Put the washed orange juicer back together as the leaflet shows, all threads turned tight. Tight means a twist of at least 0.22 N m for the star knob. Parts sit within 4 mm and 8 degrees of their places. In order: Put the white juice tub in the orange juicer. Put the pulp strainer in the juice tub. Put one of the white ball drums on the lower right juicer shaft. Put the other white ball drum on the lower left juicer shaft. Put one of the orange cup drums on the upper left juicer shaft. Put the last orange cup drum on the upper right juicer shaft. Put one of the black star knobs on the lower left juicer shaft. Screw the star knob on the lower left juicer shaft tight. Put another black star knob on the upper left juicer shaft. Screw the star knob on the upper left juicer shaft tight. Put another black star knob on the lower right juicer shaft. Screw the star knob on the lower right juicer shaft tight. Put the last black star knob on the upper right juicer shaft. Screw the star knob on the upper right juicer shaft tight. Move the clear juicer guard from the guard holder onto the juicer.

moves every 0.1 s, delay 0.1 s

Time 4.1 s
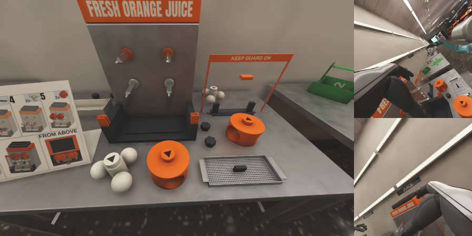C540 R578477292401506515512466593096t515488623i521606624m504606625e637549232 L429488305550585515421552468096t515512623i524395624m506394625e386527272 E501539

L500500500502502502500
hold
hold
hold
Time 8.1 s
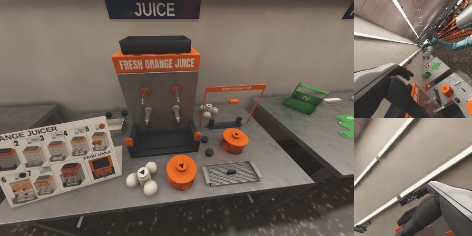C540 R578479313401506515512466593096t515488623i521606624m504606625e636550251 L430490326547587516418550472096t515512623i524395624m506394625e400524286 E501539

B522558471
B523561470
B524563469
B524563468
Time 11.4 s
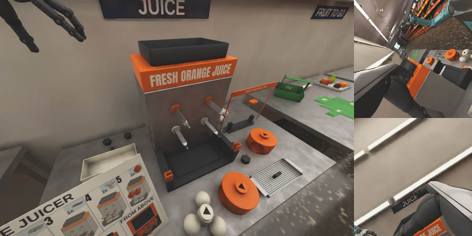C540 R578479313401506515512466593096t515488623i521606624m504606625e634550251 L428512338511595528403516483096t515512623i524395624m506394625e393525284 E501539

L486555514502510519500e487505490
L482560511500511518500e487508489
L479563507498512518500e488507490
L477565502496513516500e488508488
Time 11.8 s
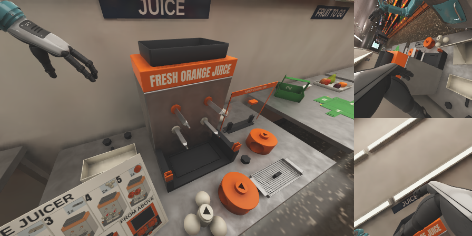C540 R578479313401506515512466593096t515488623i521606624m504606625e634550251 L420536344488595530401488498096t515512623i524395624m506394625e388528279 E501539

L475565497494513514500e488506487
L475563491494513511500e488507487
L475559487493512509500e489508487
L477555484493512507500e491506490
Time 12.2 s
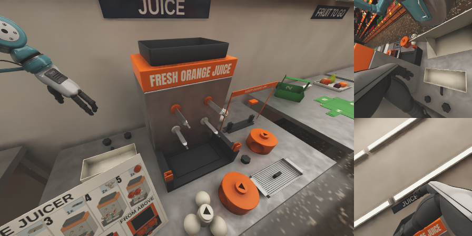C540 R578479313401506515512466593096t515488623i521606624m504606625e634550251 L409564342475593526406470518096t515512623i524395624m506394625e382531274 E501539

L480549483493511506500e492507489
L482542482493509504500e493507490
L485534483494507502500e494504491
L489526487496506501500e496503494
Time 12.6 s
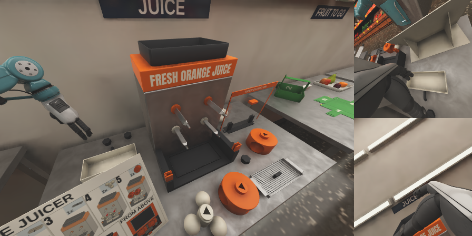C540 R578479313401506515512466593096t515488623i521606624m504606625e634549251 L400584334472594520413466536096t515512623i524395624m506394625e379534269 E501539

L493517490497504501500e497503495
L497509494e499500499
L499503498
hold
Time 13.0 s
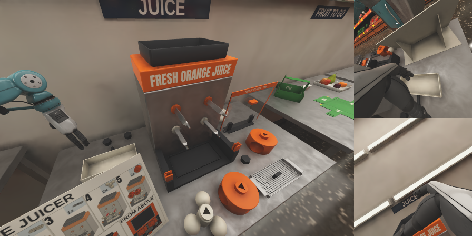C540 R578479314401506515512466593096t515488623i521606624m504606625e634550250 L398591330472594518415467541096t515512623i524395624m506394625e377536267 E501539

hold
L506508503498507501500t500499500i500503501m500501500
L513517505497513503500t500494501i500510501m500507500
L517523506497516503500t500489501i500515501m500512500
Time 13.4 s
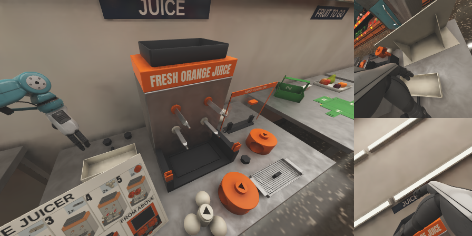C540 R578479314401506515512466593096t515488623i521606624m504606625e634550251 L400593331472594518418466547096t515511623i524396625m506394625e378536269 E501539

L518524506497517503500t500485501i500512500m500512500
L518526507498517503500t500487500i500510500m500512500
L519529509499517502500t500488500i500511500m500512500
L520532510500517501500t500487500i500512500m500512500
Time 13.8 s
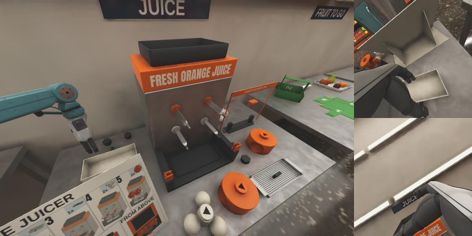C540 R578479314401506515512466593096t515488623i521606624m504606625e634550251 L407604334472594522434465567069t515495624i524412626m506409625e384539277 E501539

L521534511502517501500t500487500i500511500m500512500
L521535512504517501500t500489500i500511500m500512500e516512516
L520535512505515500500t500491500i500506500m501511500e515511514
L517529511505512499500t500498500i500505500m501505500
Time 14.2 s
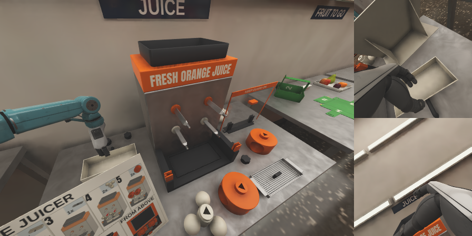C540 R578479313401506515512466593096t515488623i521606624m504606625e634550250 L416619339478592531453462580041t515481624i524427626m506425625e391544284 E501539

L513521509505508499500t500498500m500503500
L506512505503504500500i500502500
L502505502501502500500t500492499i499505499m500505499
Lt500499500i500501500m500501500
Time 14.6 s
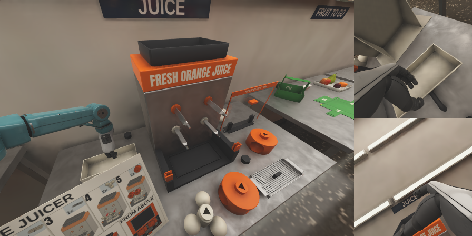C540 R578479313401506515512466593096t515488623i521606624m504606625e634549251 L421626343482591538462458582034t515479624i524430626m506429625e395548287 E501539

Lt500499500i500499500
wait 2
L499507503
L497515506
L496520508
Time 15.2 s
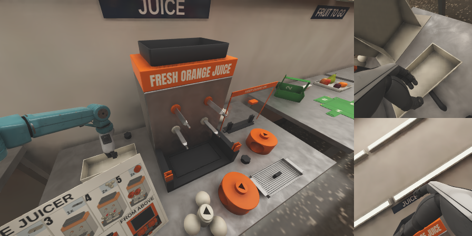C540 R578479313401506515512466593096t515488623i521606624m504606625e634550251 L421628343482591538462458582031t515476624i524430625m506430625e396549288 E501539

L496520508
L496518508
L497516507501500500500t500498500i500503500m500503500
L498511504t500495500i500505500m500505500
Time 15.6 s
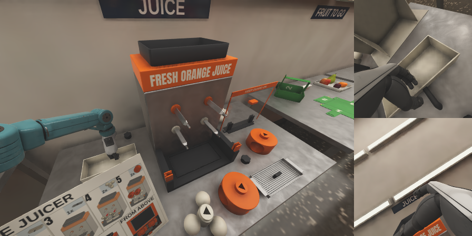C540 R578479313401506515512466593096t515488623i521606624m504606625e634549251 L419636347482591538462458582031t515476624i524430625m506430625e400554290 E501539

Li500505500m500505500
L500501500t500496500i500504500m500504500
Lt500497499i500502499m500502499
Lt500499500i500501500m500501500
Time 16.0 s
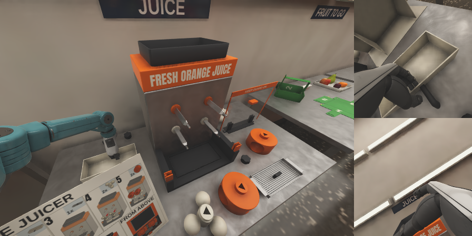C540 R578479313401506515512466593096t515488623i521606624m504606625e634549251 L419639348482591539462458582021t515471624i524435626m506436625e402556291 E501539

Lt500497499i500502499m500502499
Lt500500501i500501500m500501500
Lt500497500i500504500m500504500
hold
Lt500496500i500504500m500504500
Lt500496500i500504500m500504500
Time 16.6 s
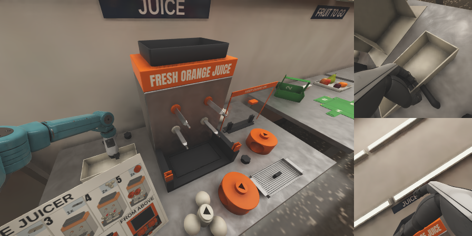C540 R578479313401506515512466593096t515488623i521606624m504606625e634549251 L419639348482591539462457582013t516468624i524440625m506440625e402556291 E501539

Li500504500m500505500
Lt499496500i500505500m500505500
Lt499496500i500505500m500505500
Lt500496500i500505500m500505500
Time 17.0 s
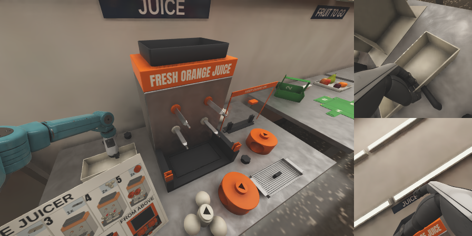C540 R578479313401506515512466593096t515488623i521606624m504606625e634549251 L419639348482591539462458582005t515464624i524444625m506444625e402556291 E501539

Lt500498499i499501499m500501499
Lt501491497i499504498m500504497
Lt502484494i498506497m499506496
L500498499t502484494i498507497m499507496
L502490496i498507497m499508496
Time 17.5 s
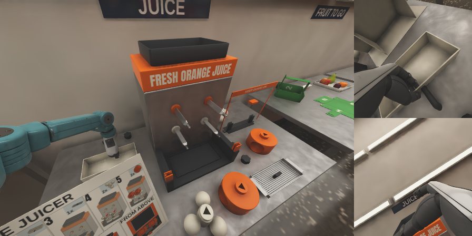C540 R578479313401506515512466593096t515488623i521606624m504606625e634549251 L419639348482591538462458582002t515462624i524446625m507445625e402556291 E501539

L504480492
L504475489e486482493
L503473489500499500500
L499473489498497500500
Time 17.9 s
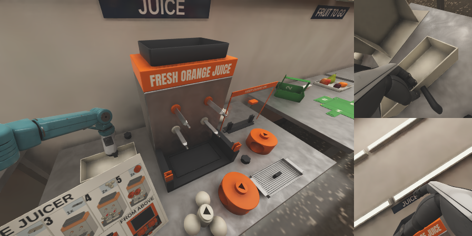C540 R578479313401506515512466593096t515488623i521606624m504606625e634550250 L420632345482591539462457582000t515460623i523446625m506446625e397551289 E501539

L494473490496494500500
L490474491496492500500
L488475491496491500500t501490497i499509497m499508496
L488477491496491500500
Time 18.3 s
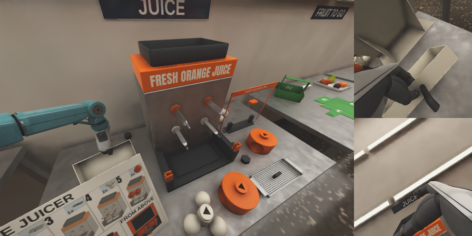C540 R578479314401506515512466593096t515488623i521606624m504606625e634550250 L418621340479592533456461581000t516458622i523444625m506446625e392546285 E501539

L489481493497492500500
L493488496499495500500
L497495498499498500500
hold
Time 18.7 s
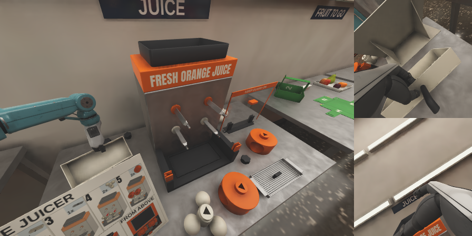C540 R578479314401506515512466593096t515488623i521606624m504606625e634550250 L413613337476593528447463576000t516458623i524445626m506446625e389543282 E501539

hold
L494488497499494500500
L487477493499488499500e490487490
L482470491499485499500e486487484
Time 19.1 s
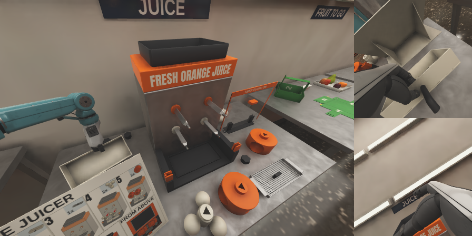C540 R578479314401506515512466593096t515488623i521606624m504606625e634550250 L412611336475593526444464575000t516458623i524445626m506446625e388542281 E501539

L480469491500483498500e485489482
L482470492501483498500
L486469492502485498500
L498463491501491498500t500491497i497510496
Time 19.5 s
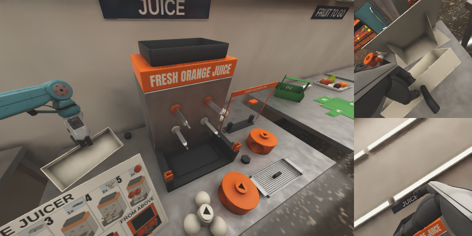C540 R578479314401506515512466593096t515488623i521606624m504606625e634550250 L404598333472594520427465559000t516458623i524445626m506446625e382537274 E501539

L511456490
L520454490
L525455489500501500500e502483500
L528456489e505482500
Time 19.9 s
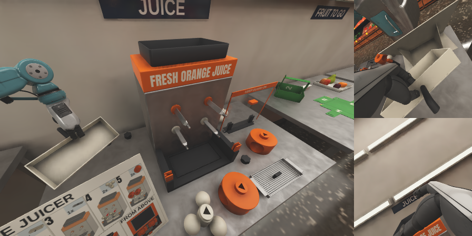C540 R578479314401506515512466593096t515488623i521606624m504606625e634550250 L407581328472594519422466553000t515459623i523445626m506446625e380532270 E501539

L530458488500500499500e506482503
L533460488
L535463487
L537467484499499499500
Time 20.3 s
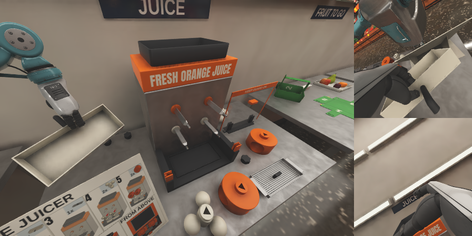C540 R578479313401506515512466593096t515488623i521606624m504606625e634550250 L420562323472594520422466553000t515459623i523445625m506446625e382525271 E501539

L540472481499497499500
L543479478500496499500e510484505
L545487476500495499500e509484503
L545493475500494499500
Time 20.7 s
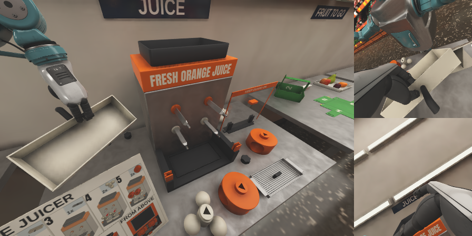C540 R578479313401506515512466593096t515488623i521606624m504606625e634550250 L437550315472594519420466550000t515459623i523445625m506446625e386518274 E501539

L543498476501494499500
L535501480501495499500
L526501485500496499500
L514501492
